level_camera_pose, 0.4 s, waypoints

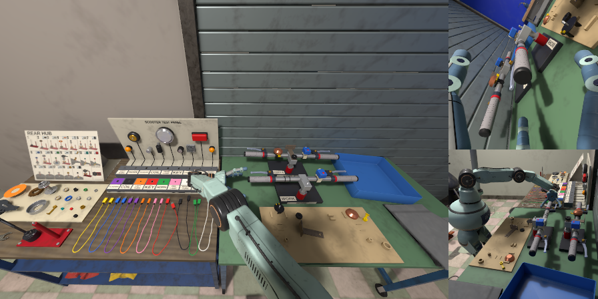R 97 625 504, 100 4 2, -4 100 1, 142, tips 0 -82 147, 70 41 147, -71 40 147. Base. Camera 740, 0 64 77, 100 0 0
R524656376600504502496600501142t500500500i500500500m500500500 B500500500

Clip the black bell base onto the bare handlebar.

R527655374599510502490598514123t500513500i490494500m511494500
